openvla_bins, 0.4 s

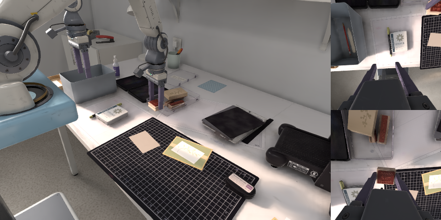R -37 -28 823, -2 85 53, 61 43 -67, 51. L -309 -144 778, -3 85 53, 71 39 -59, 54. Camera 484, 3 -85 -53

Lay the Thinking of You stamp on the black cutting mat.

125 171 113 128 128 128 130 131 195 150 128 124 126 143
